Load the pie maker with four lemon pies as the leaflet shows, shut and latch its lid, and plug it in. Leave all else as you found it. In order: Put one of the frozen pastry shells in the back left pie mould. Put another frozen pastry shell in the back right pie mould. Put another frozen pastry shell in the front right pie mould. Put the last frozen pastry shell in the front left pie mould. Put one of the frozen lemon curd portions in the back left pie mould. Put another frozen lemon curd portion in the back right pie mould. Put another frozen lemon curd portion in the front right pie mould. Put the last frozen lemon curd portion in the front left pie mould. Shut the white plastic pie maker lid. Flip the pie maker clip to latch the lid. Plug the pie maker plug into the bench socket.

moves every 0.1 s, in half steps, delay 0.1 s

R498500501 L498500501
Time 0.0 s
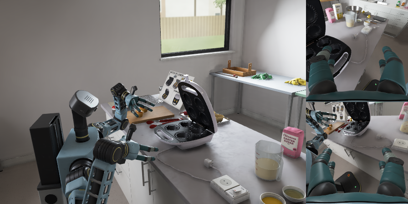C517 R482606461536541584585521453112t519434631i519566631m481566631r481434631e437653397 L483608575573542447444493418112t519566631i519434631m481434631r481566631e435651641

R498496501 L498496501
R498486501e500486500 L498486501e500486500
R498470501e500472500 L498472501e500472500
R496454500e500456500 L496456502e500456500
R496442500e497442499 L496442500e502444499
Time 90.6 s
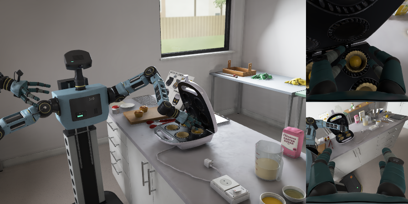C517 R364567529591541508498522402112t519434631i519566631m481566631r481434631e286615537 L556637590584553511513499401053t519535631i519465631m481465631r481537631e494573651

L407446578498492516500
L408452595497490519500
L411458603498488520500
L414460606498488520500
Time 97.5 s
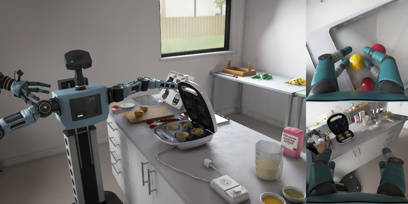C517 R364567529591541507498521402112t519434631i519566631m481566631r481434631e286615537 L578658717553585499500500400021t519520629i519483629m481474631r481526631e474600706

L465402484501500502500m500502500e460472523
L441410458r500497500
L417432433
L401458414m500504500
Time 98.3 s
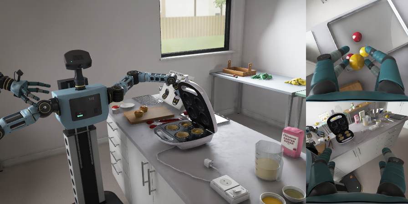C517 R364567529591541507498521402112t519434631i519566631m481566631r481434631e286615537 L558639701553585501500501400034t519525631i519475631m481473632r481527632e454589715

L408498380497504503500
L412496379e478480499
L417496375498504505500m500506498r500494498e492484497
L424496371e510488493
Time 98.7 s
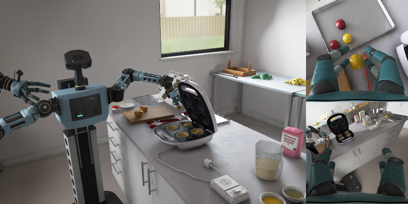C517 R364567529591541507498521402112t519434631i519566631m481566631r481434631e286615537 L543638682552585500499501400034t519525631i519475631m481473632r481527632e446585716

L433496368m500506498e532490489
L442498362499504503500r500493499e554494484
L449498359499504503500m500507499e575500477
L457496357499506503500
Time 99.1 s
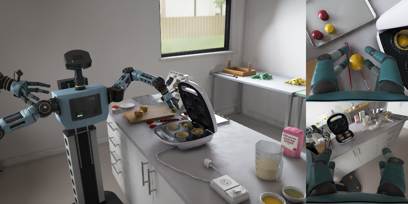C517 R363567529591541507498521402112t519434631i519566631m481566631r481434631e286615537 L532637661551586499497501400034t519525631i519475631m481474631r481526631e450583715

L465496356
L476496356498504501500m500507498
L484494355498504501500m500508498r500492498
L492494353497506499500
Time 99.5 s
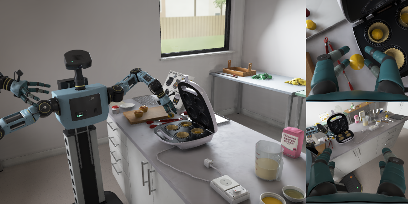C517 R363567529591541507498521402112t519434631i519566631m481566631r481434631e286615537 L526637638550586499495501400034t519525631i519475631m481474631r481526631e467584708

L503494353497506499500
L512494354497506499500r500491498
L522494356497506499500m500508498
L529494358498506496500e575604349
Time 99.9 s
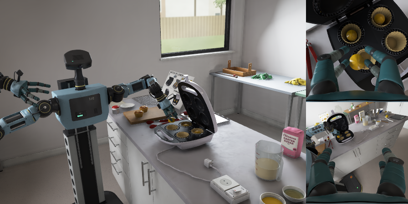C517 R364567529591541507498522402112t519434631i519566631m481566631r481434631e286615537 L526636614550586497492501400034t519525631i519475631m481474631r481526631e488596691

L536494363498506496500e553584347
L537492367500506494500m500509498e535556357
L535492383500506494500r500490498e521538374
L529492405500506494500
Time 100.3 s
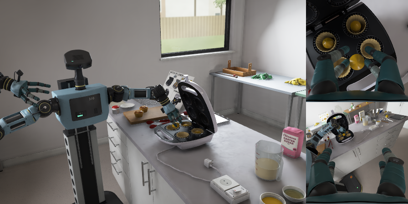C517 R364567529591541507498522402112t519434631i519566631m481566631r481434631e286615537 L532635591550586495489500401034t519525631i519475631m481474631r481526631e499611667

L521494437
L512494467
L505496487
Lm500510498r500489498
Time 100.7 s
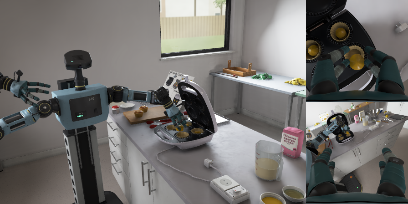C517 R364567528591541507498522402112t519434631i519566631m481566631r481434631e286615537 L536634578551586494487501401034t519525631i519475631m481474631r481526631e500614653

Lr500489497
L501500502
hold
hold
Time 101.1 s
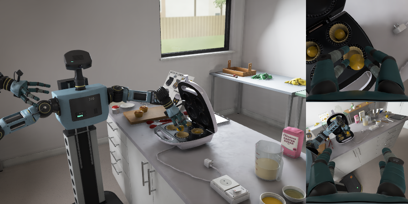C517 R364567529591541508498522402112t519434631i519566631m481566631r481434631e286615537 L536634578552585493487500401034t519525631i519475631m481474631r481526631e500614653

Lm500511498
L500500504
Lr500489497
Lm500512497
L502498504
hold
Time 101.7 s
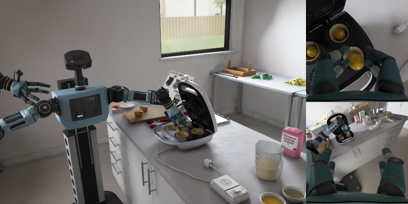C517 R364567529591541508498522402112t519434631i519566631m481566631r481434631e286615537 L536634578552585493487500401034t519525631i519475631m481474632r481525631e500614653

hold
L509512511m500513497
L519526518497502499500
L521540519
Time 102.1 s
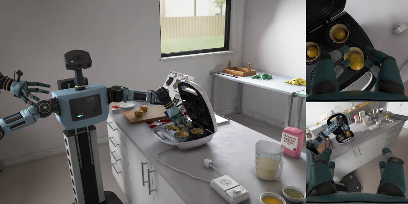C517 R364567529591541508498522402112t519434631i519566631m481566631r481434631e286615537 L537635578552585493487500401034t519525631i519475631m481474631r481525631e500614653

L515544515m500513496
L508544509r500488497
L502540506
L499526503
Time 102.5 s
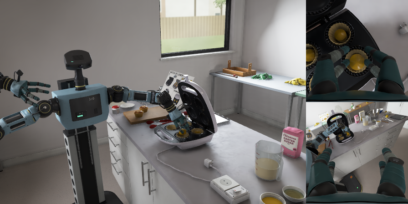C517 R364567529591541508498522402112t519434631i519566631m481566631r481434631e286615537 L540642581553585492486500401034t519525631i519475631m481475631r481526631e499615658

L499514503
hold
hold
Lr500487497
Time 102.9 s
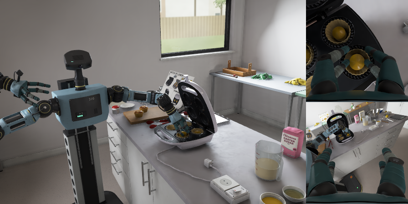C517 R364567529591541508498522402112t519434631i519566631m481566631r481434631e286615537 L540645581553585492486499401034t519525631i519475631m481475631r481526631e499616659

Lm500513497
hold
hold
L498498501
hold
Lr500486496
L498498501m500514496
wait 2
Lt500510500i500490500m500503498r500497498
Lm500501498r500498498
Lm500499499r500500499
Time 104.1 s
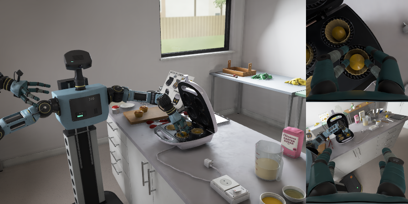C517 R364567529591541508498522402112t519434631i519566631m481566631r481434631e286615537 L540645580553585492486499401043t519530631i519471631m481474631r481527631e499616658

Lm500499499r500501499
Li500498500m500498500r500502500
Lm500497500r500503500
Lm500495501r500505501
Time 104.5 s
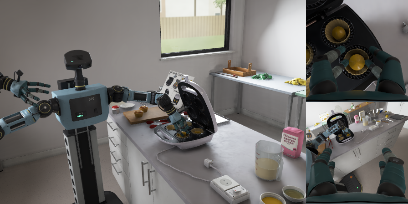C517 R364567529591541508498522402112t519434631i519566631m481566631r481434631e286615537 L540645580553585492486499401053t519535631i519466631m481472630r481528630e499616658

Lm500494501r500506501
hold
Lm500495501r500505501
Lr500506501
Lm500494501r500507501
hold
Lm500493500r500508500
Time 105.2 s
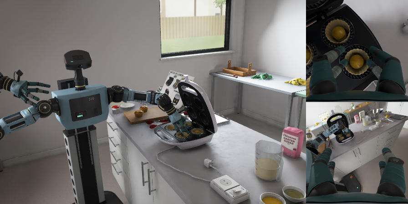C517 R363567529591541508498522402112t519434631i519566631m481566631r481434631e286615537 L540645580553585492486499401053t519535631i519465631m481469631r481532631e499616658

Lm500492500r500508500
Lr500504500
Lm500493500r500499500
Lr500497500
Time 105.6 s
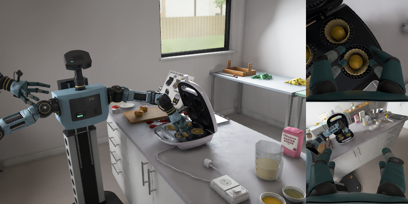C517 R363567528591541508498522402112t519434631i519566631m481566631r481434631e286615537 L540645580553585492486499401053t519535631i519465631m481466631r481538631e499616658

Lm500493501
L500496504
L491482504
L481466506502498499500m500493500
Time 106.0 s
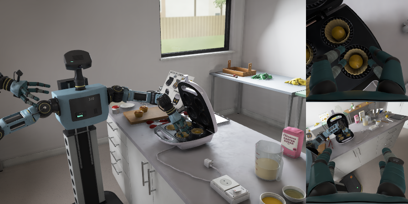C517 R363567528591541508498522402112t519434631i519566631m481566631r481434631e286615537 L539645580553585492486500401053t519535631i519465631m481464631r481536631e499616658

L468462533502492499500m500501500
L461468567501486497500m500504500
L459480602500478496500m500505500
L460488626500474496500
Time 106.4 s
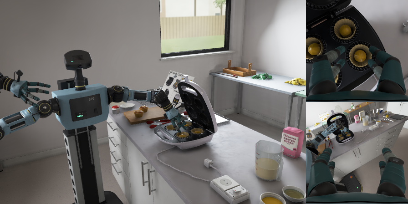C517 R364567528591541508498522402112t519434631i519566631m481566631r481434631e286615537 L535639586554584495490500400053t519535631i519465631m481462632r481536631e499614661

L464494637500472496500
L469498641501472497500
L473500642501470497500
L476500645502470499500
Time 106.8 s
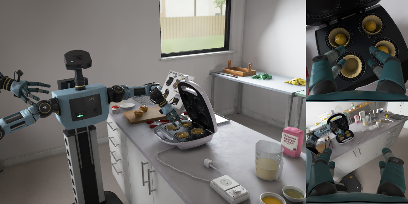C517 R364567529591541508499522402112t519434631i519566631m481566631r481434631e286615537 L530638608557582502505499400053t519535631i519465631m481465631r481536631e495606679

L484500646502470499500
L491502647500468500500
L501504647501468502500
L510504646501468502500e402438565
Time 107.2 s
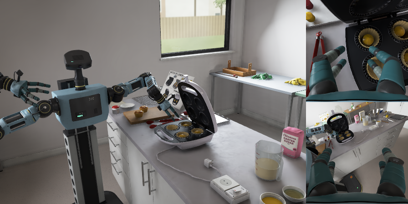C517 R364567529591541508498522402112t519434631i519566631m481566631r481434631e286615537 L527639631557581512521499402053t519535631i519465631m481465631r481536631e482590697

L521506641501468502500e412456553
L531506639499466503500e422470542
L542508636500466504500e439478530
L552510634500466504500e457488521
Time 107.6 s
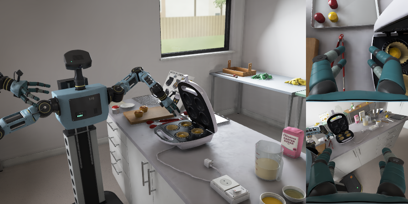C517 R363567529591541508498522402112t519434631i519566631m481566631r481434631e286615537 L531640654553582521538499408054t519535631i519465631m481465631r481536631e467582707

L565510629500468504500
L576512622500468504500
L587512613498468505500
L596514605497470503500
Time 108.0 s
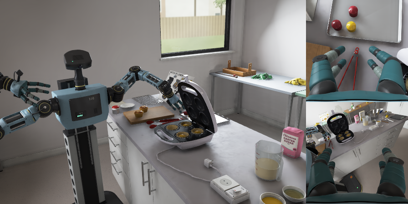C517 R363567529591541508498522402112t519434631i519566631m481566631r481434631e286615537 L542642674546584530554500416054t519535631i519465631m481465631r481536631e462580709

L601514596497472503500
L600512588497474503500
L584510571497478503500
L566508553499482503500
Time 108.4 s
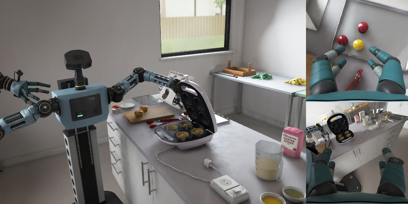C517 R364567529591541508498522402112t519434631i519566631m481566631r481434631e286615537 L558644690538586534567500426054t519535631i519465631m481465631r481536631e469583706

L540506533e531524485
hold
hold
hold
